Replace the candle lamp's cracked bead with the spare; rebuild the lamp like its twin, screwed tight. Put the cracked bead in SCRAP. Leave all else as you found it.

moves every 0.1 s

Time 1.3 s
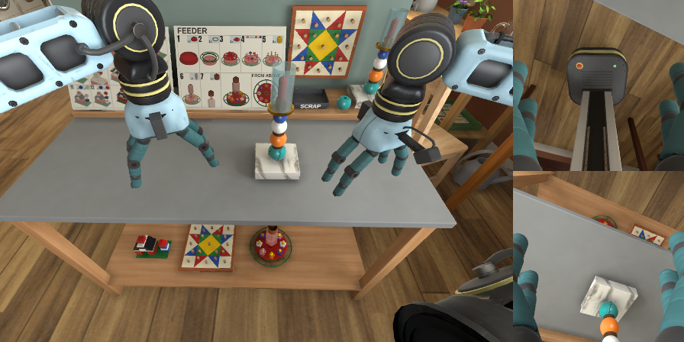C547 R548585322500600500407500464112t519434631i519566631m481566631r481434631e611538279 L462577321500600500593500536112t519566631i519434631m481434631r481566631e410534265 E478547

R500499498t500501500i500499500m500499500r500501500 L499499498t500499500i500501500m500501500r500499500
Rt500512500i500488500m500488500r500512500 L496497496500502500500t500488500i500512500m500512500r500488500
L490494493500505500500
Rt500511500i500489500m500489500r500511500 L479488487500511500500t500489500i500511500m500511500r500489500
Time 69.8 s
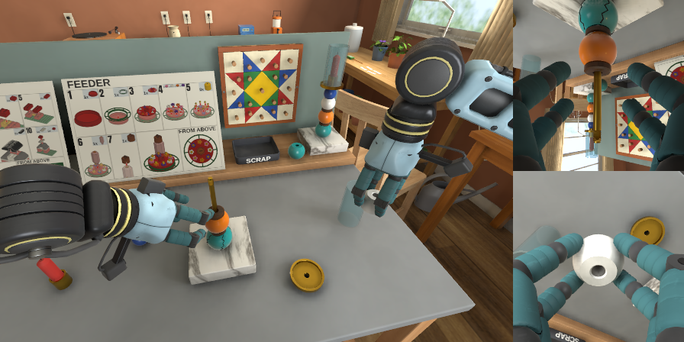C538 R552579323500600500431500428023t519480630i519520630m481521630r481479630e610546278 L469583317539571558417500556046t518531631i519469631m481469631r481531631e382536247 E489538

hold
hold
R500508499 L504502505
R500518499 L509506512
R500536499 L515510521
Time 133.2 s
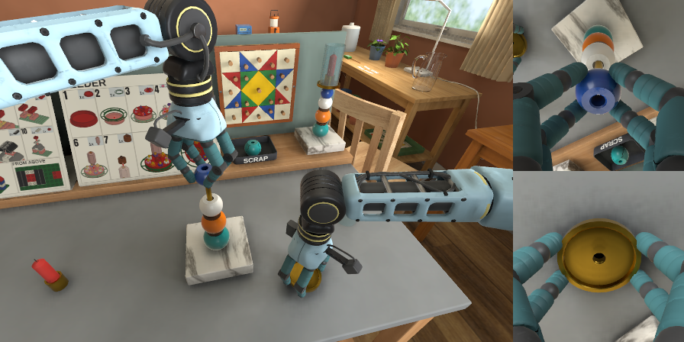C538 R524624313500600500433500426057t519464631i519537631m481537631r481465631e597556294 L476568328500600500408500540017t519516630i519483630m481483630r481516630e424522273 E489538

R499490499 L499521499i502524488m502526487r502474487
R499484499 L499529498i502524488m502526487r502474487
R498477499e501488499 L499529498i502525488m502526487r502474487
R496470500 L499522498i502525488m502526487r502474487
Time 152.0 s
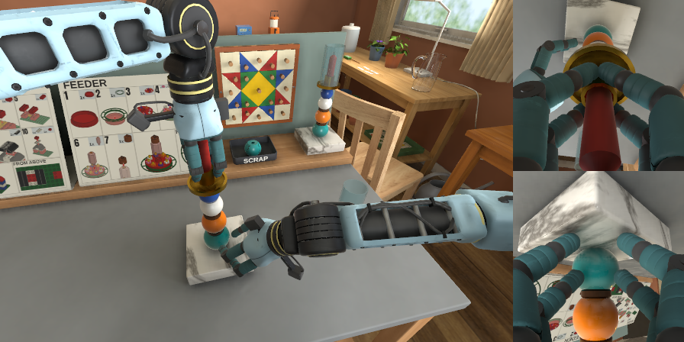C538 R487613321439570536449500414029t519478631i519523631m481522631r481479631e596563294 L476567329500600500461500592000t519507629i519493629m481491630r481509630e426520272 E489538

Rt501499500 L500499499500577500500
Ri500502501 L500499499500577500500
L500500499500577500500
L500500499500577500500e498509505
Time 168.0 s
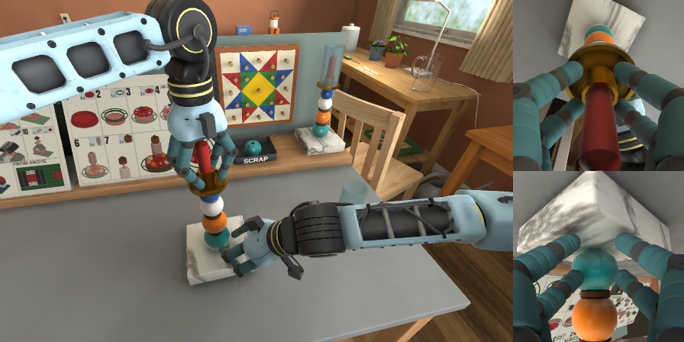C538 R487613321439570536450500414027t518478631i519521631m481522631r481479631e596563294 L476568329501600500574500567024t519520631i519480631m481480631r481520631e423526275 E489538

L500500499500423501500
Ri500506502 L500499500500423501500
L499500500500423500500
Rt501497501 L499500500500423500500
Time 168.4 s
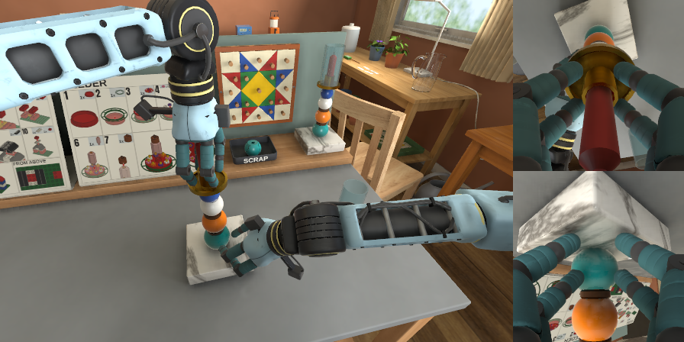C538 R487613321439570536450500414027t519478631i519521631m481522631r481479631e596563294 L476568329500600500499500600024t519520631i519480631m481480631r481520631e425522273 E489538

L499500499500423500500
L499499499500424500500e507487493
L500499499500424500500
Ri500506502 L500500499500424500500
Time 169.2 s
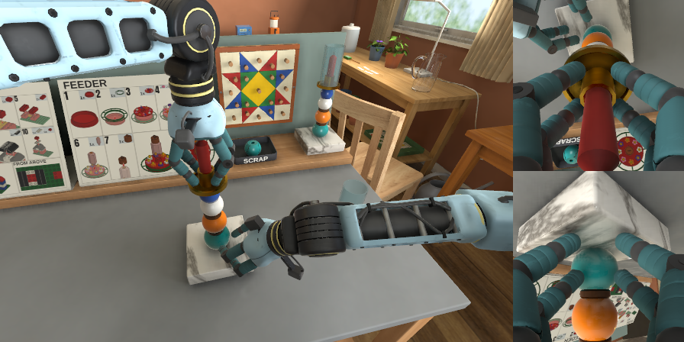C538 R487613322439570536450500414027t519478631i519521631m481522631r481479631e596563294 L476568329500600500400500500020t519518631i519481631m481482631r481518631e429515269 E489538

L499499499500447500500t500495500i500506500m500506500r500495500
L499499500500469500500t500495500i500505500m500506500r500495500
Rt501495501 Lt500495500i500505500m500501500r500495500
Lt500498499i500504499m500504498r500497499
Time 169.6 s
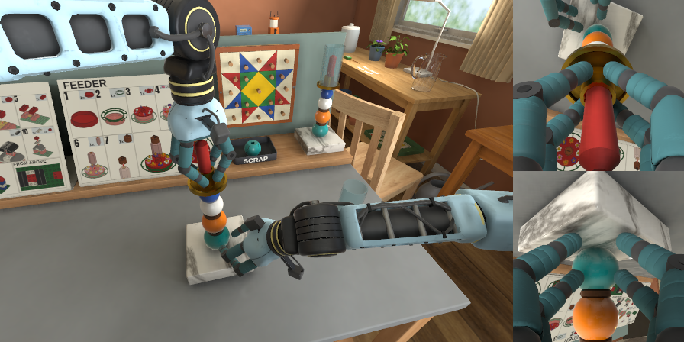C538 R487613322439570536449500414027t519479632i519522631m481522631r481479631e596563294 L476568329500600500416499446007t519511631i519488631m481487632r481512631e431513268 E489538

L499500499t500494497i500511495m500512494r500490495
Lt500490494i500517491m500519491r500483491
Rt501495500 L499500499501504500500t500489494i500518490m500520490r500482491
L499499499501523500500t500490495i500518491m500519491r500482491e498501501
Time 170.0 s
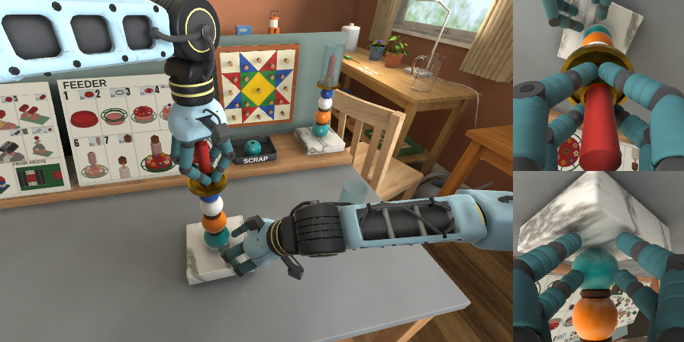C538 R487613321439570536449500414027t519479631i519522631m481522631r481479631e596563294 L476569329499600500416499446000t519507629i519492629m481491630r481509629e431513268 E489538

L499499499500545500500m500518491
Rt501495501i500507501 L499499498500562500500t499489495i500520489m500520489r500481490
L499499498500571500500t499488494i500522487m500522487r500478488
L499499499500574500500t499487493i500523486m500523486r500477486
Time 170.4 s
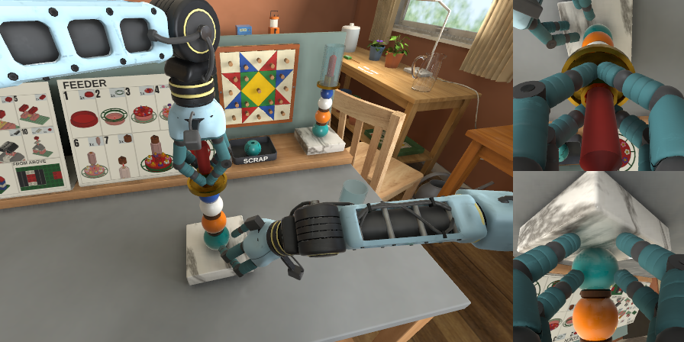C538 R487613321439570536449500414028t519478631i519522631m481522631r481479631e596563294 L476569329500600500400500498000t520506628i519493629m481493629r481508629e428515269 E489538

L499499499500575500500
L499499499500575500500r500477487
Ri500506501 L499499499500575500500
L499499499500575500500e495510506
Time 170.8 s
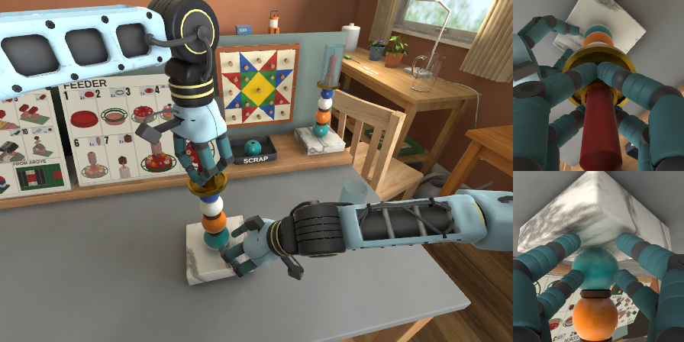C538 R487613321439570536449500414028t519478631i519522631m481522631r481479631e596563294 L476569329500600500430500572000t520506628i519493629m481494629r481507629e426520272 E489538

L499499499500576500500
L499499499500576500500
L499499499500576500500
L499499499500575500500
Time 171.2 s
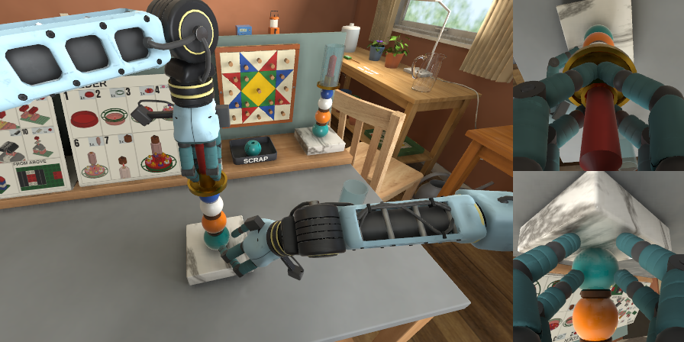C538 R487613321439570536449500414028t519478631i519522631m481522631r481479631e596563294 L476569329500600500506500600000t520506628i519493629m481494629r481507629e424523274 E489538

L499499499500575500500
L500499499500575500500
L500499499500575500500
Rt500495502 L500499499500576500500e499508504
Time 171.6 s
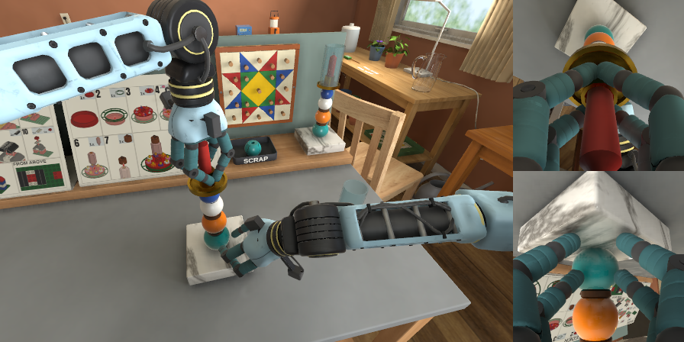C538 R487613321439570536449500414028t519478631i519522631m481522631r481479631e596563294 L476569329500600500577500564000t520506628i519493629m481494629r481507629e423527276 E489538

L500499499500576500500
L500499499500576500500
L500499499500575500500
L500499499500575499500
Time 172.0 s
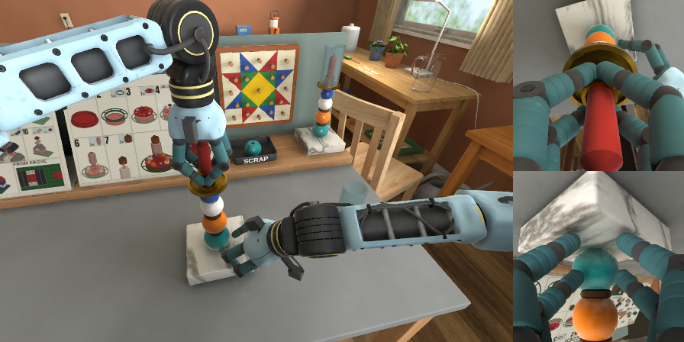C538 R488613321439571536449500414028t518478631i519522631m481522631r481479631e597563294 L476569329499600500599501487000t520505628i519493629m481495629r481507629e423529277 E489538

L501499499500576499500
L500498499500576500500
L501499499500576500500
L501498498500576500500e501505502
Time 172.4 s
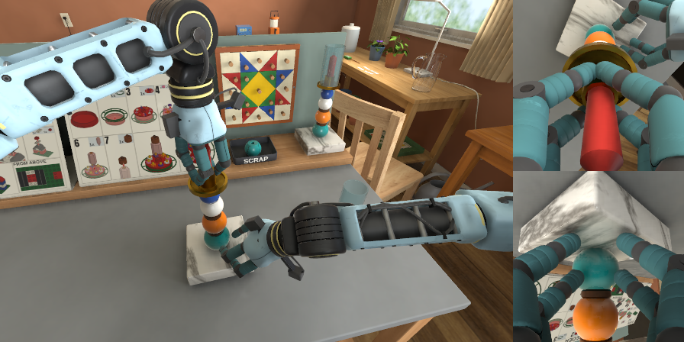C538 R488613321439571536449500414028t518478631i519522631m481522631r481479631e596563294 L476569329500600500567500425000t520504628i519492630m481496628r481507629e422533278 E489538

Rt501495501 L500499498500572500500
Ri500505502 L501498498500554500500
Lt498494497i500523487m500515490r500479488
Lt498497499i500521489m500511493r500480489
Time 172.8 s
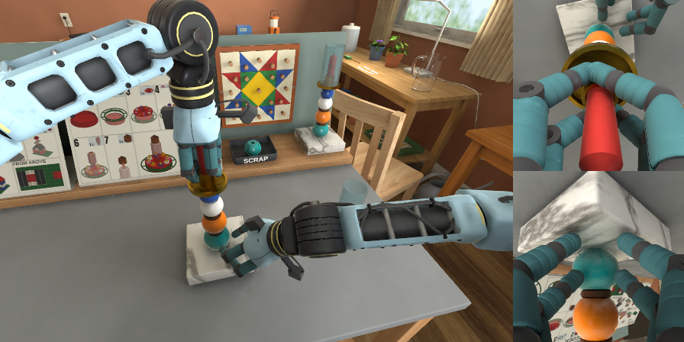C538 R488613321439571536449500414028t519478631i519523631m481522631r481479631e596563294 L476569329500600500502500400000t521498625i519491630m481501626r481509630e422534278 E489538

Lt498499501i500519491m500508496r500482491
Lt498501501i500517492m500505498r500484492
Ri500504501 Lt497503502i500513494m500501500r500488494
Lt498505502i500512495m500499500r500489495
Lt498508503i500507497m500495502r500493497
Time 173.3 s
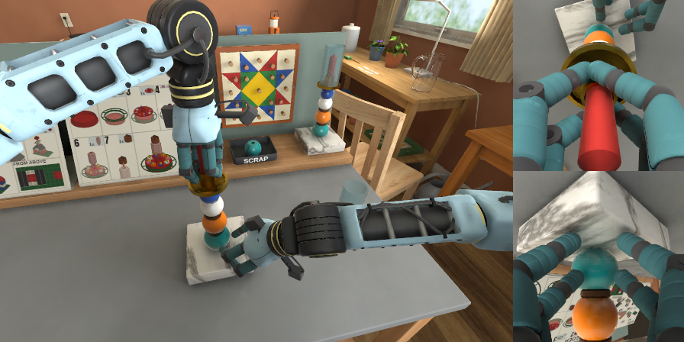C538 R488613321439571536449500414028t519478631i519523632m481522631r481479631e597563294 L476569329500600500495500400000t521499626i519489631m481501627r481511631e422534279 E489538

Rt500494501 Lt498515504i500498499m500486503r500502499
Lt498520505i500492500m500480505r500508500
Lt498519504i500491500m500478504r500508500
Ri500504500 Lt498513502i500493500m500478504
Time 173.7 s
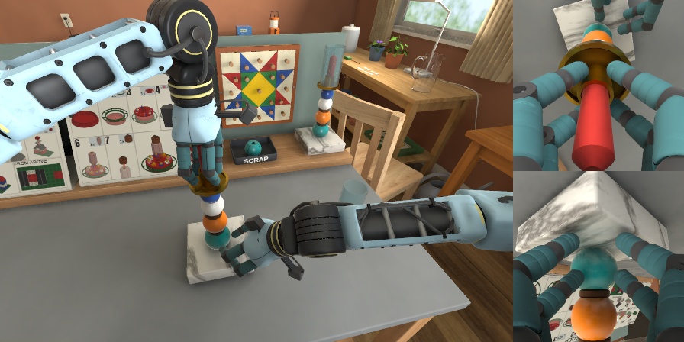C538 R488613322439571536449500414028t519477631i519522631m481522631r481479631e597563294 L476569329500600500495500400018t520517631i519483631m481488630r481517631e422534279 E489538

Lt499504500m500484501
Lt499500500i500499500m500496501
Rt500496501 Lt500494500i500505500m500505500r500494500
Lm500505500r500494500
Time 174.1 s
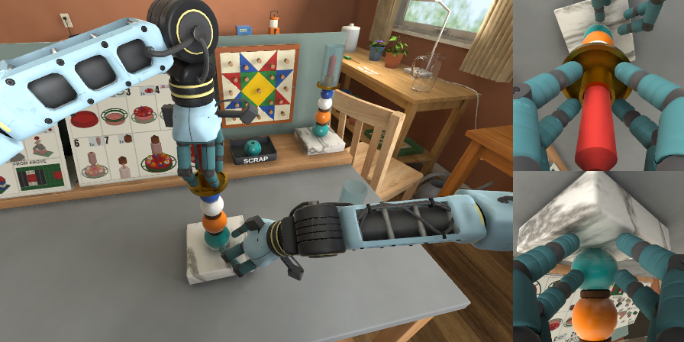C538 R487613322439571536449500414029t518477631i519522631m481522631r481479631e596563294 L476569329500600500495500400024t518520631i519480631m481477631r481519631e422534279 E489538

Lt500494500i500506500m500506500
Lt500494500i500506500m500506500r500494500
Lt500494500i500506500r500495500
Lt500495500i500505500m500506500
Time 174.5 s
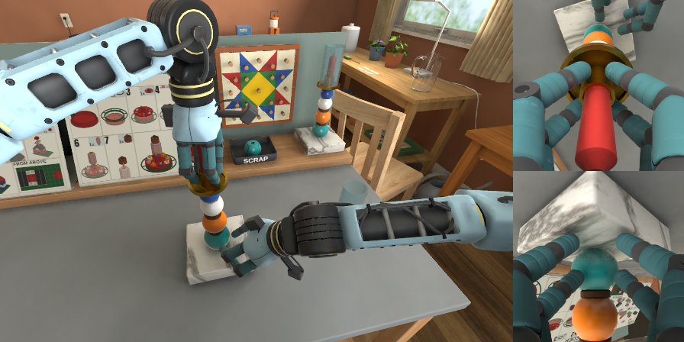C538 R487613321439570536449500414029t518477631i519522631m481522631r481479631e596563294 L476569329500600500495500400011t518513631i519486631m481483631r481513631e422534279 E489538

Rt501497501i500505502 Li500501500m500506500
Lt500498499i500503499m500502499r500497499
L499500499t500492496i500513494m500510495r500488494
Rt501498501 Lt500489495i500518492m500514493r500483492
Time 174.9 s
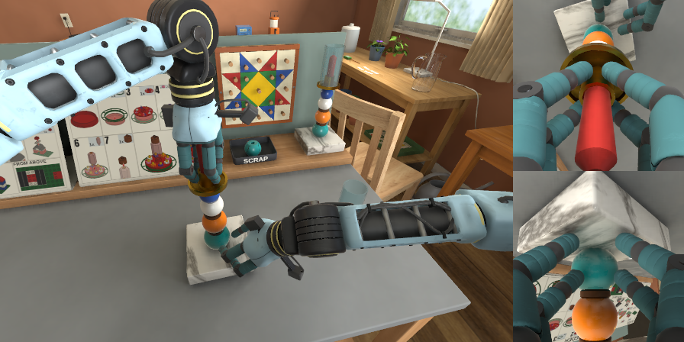C538 R487613321439570536449500414028t518477631i519521631m481522631r481479631e596563294 L476569329500600500495500400005t519510631i519488631m481488631r481510631e422534279 E489538

Lt500491496i500516493m500513494r500486493
Lt500491496i500516493m500514494r500485493
Rt501498501
hold
Lt499493497i500514493m500512495r500486494
Lt499494497i500513494m500511495r500487494
Lt499495498m500510496r500488495
L499499499500504500500i500511495m500509496r500490495
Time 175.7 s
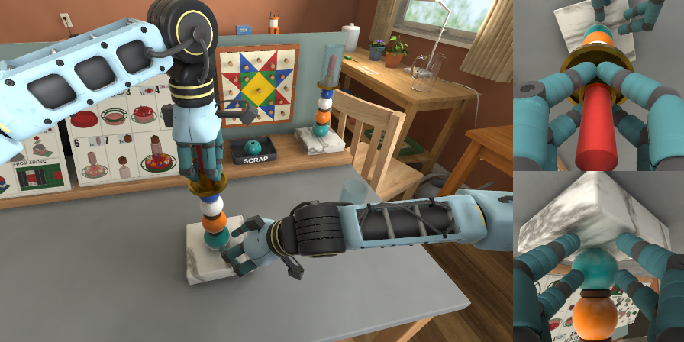C538 R487613321439570536449500414028t518478631i519522631m481522631r481479631e596563294 L476569329500600500495500400000t519506630i519491631m481490630r481508630e422534279 E489538

L499499500500520500500t499496499m500508497r500490496
Rt501498500 L499499500500535500500i500510496r500491496
L499499500500534500500t499496498i500511495r500490495
Lr500490495
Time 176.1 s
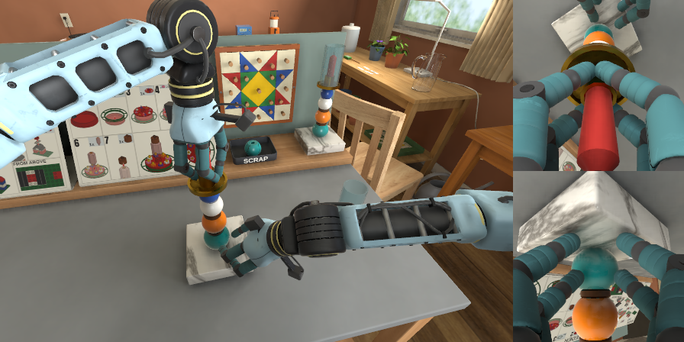C538 R487613321439570536449500414028t519478631i519522631m481522631r481479631e596563294 L476569329500600500469500405000t520505629i519490631m481493629r481508631e422535279 E489538

Lt499499499i500509496m500504498r500492496
Lt499501501i500507498m500501500r500494498
Ri500504501 Li500506498m500499500r500496498
Lt498502501i500505499r500496499
Lt499502500i500505498m500498500r500497499
R500502499i500503501 L499500499500499500500t499506501i500501499m500495501r500501500
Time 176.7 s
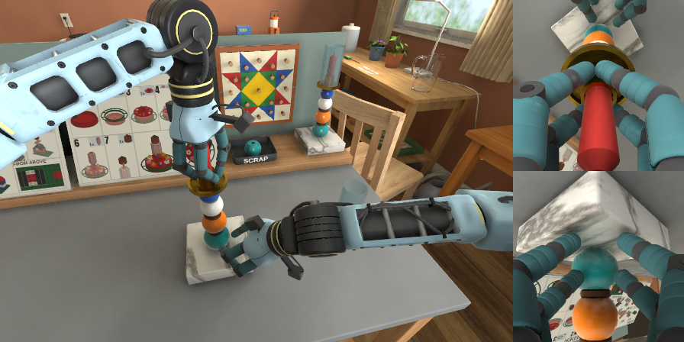C538 R487613321439570536449500414028t519478631i519523631m481522631r481479631e596563294 L476569329500600500462500408000t520505630i519490631m481493629r481509631e422535279 E489538

R501497499t501491501i500509500m500506500r500493500 L499500499500498500500t499513501i500493499m500489501r500508500
R505488497t501476500i500524499m500518500r500481500 L499497499t499516502i500488500m500485502r500513500
R512478495t501471499i500529498m500520500r500480500 L499492499t499514501i500488500m500486501r500513500
R524472495500502500500t500483499i500515499m500515500 L500478498m500492500
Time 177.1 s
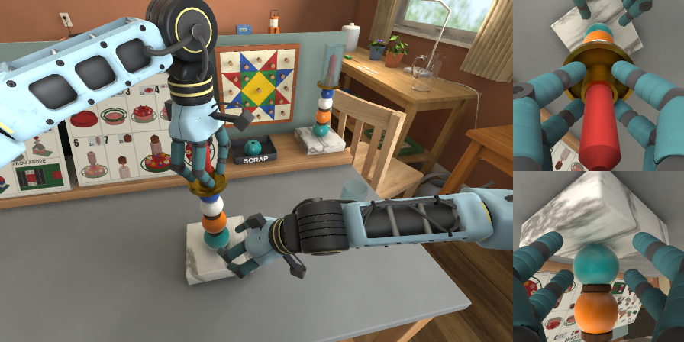C538 R489610321439571536449500414066t520458631i519541631m481535631r481465632e598562293 L476568329500600500463500407024t519520631i519480631m481480631r481519631e423534278 E489538

R536472497499505499500t499498500i500503500 L500463498t499503500i500496500r500504500
R550481504499509498500i500496501 L500450498i500499500m500499500e521472491
R560490510498512497500t499504500 L498446498500499500500e524469489
R567498515498515497500i500498500 L491452494500495500500e514471487
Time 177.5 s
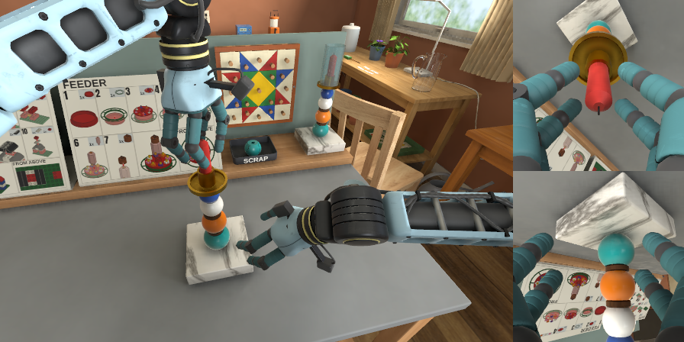C538 R503603322443572540443500418071t519456631i519544631m481542631r481458631e608559282 L476555329500600500463500407031t519524631i519477631m481477631r481523631e427527277 E489538

R571503517497516497500 L481463490500491500500e498476485
R572506518497517497500t500501500 L468478484500485500500e476481482
R572507519497517496500 L457491479500479500500e460484478
R572507519497517496500 L451501476500476500500e451490475
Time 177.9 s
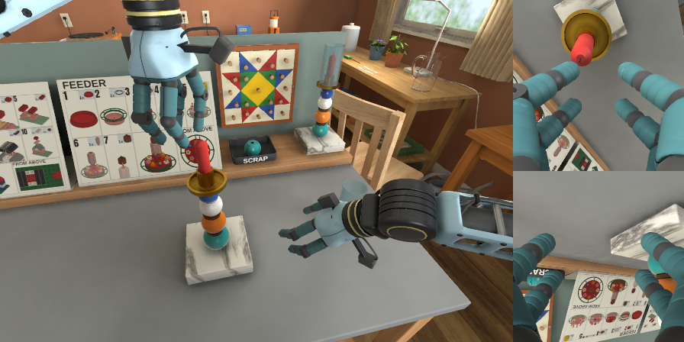C538 R522605327451574546431499428069t518457631i519543631m481542631r481458631e618559265 L470546327500600500473500404031t518524631i519477631m481477631r481523631e422520271 E489538

R573507519497517496500 L448506475500474500500
R574507519497517497500 L448508474500474500500e451499472
R573507519497517497500 L448508474499474500500e455497468
R567506517497516497500 L448508474499474500500e459498466
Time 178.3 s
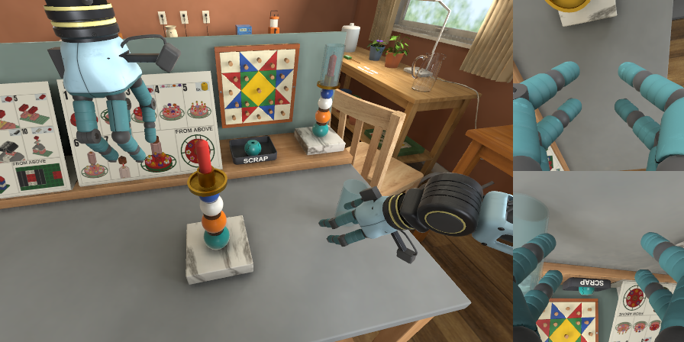C538 R549607334464577552418499443069t519458631i519543631m481542631r481458631e622560251 L452548318500600501505501400031t518524631i519477631m481477631r481523631e406519262 E489538

R559505515497514498500 L448508474499474500500e461502466
R544504511498510498500 L448509474499474500500e463507467
R529503507499507499500 L449509475499475500500
R515501503499504499500 L455507478500478500500
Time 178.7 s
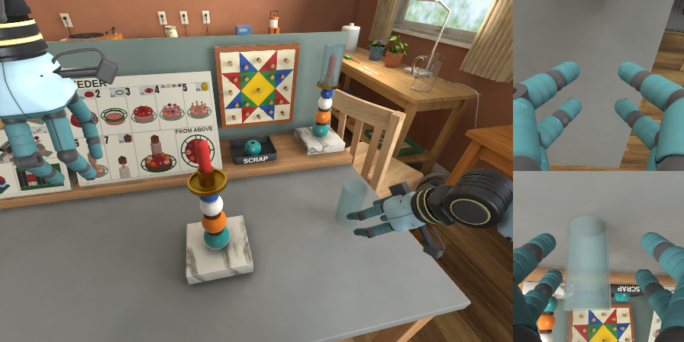C538 R565609338471579554411499454069t519458631i519543631m481542631r481458631e623560245 L436551311500600500533500405031t518524631i519477631m481477631r481523631e394520251 E489538

L463506482500482500500
L476503488500488501500
hold
hold
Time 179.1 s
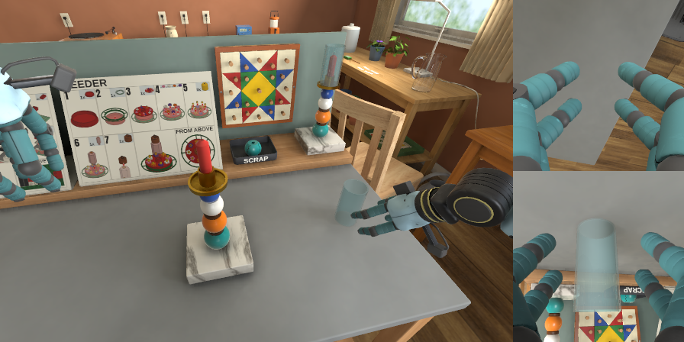C538 R566609339473580554411499455069t519458631i519543631m481542631r481458631e623560245 L426552307500600500547500412031t518524631i519477631m481477631r481523631e388523246 E489538

hold
hold
hold
R496501507
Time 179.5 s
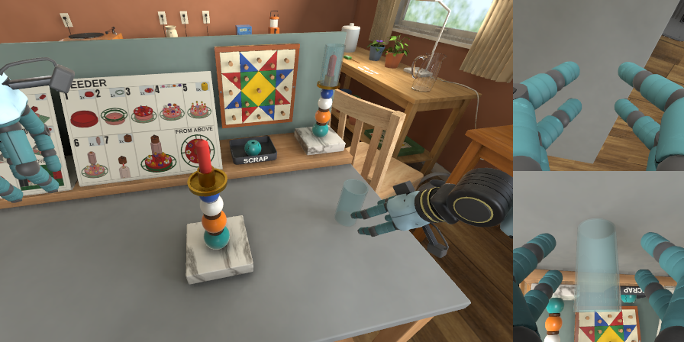C538 R566609339473580554411499455069t519458631i519543631m481542631r481458631e623560245 L426552307500600500548500412031t518524631i519477631m481477631r481523631e388523245 E489538

R493503515
R488506526
R485508532
R483508533501500499500
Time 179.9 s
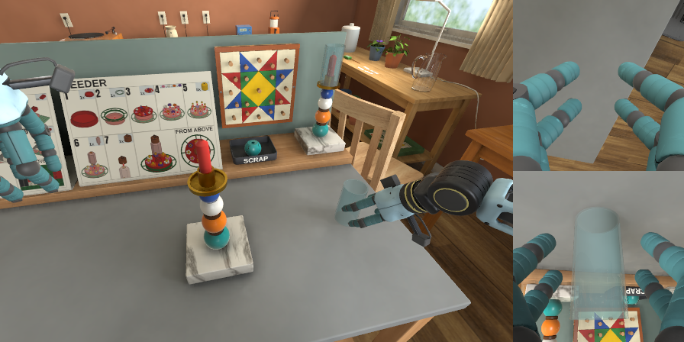C538 R563611347473580553411499455069t519458631i519543631m481542631r481458631e622560253 L426552307499600500548500412031t518524631i519477631m481477631r481523631e388523245 E489538

R484507530
R488504521
Rt500506500i500494500m500494500r500506500
R497500505501499500500t500512500i500488500m500488500r500512500
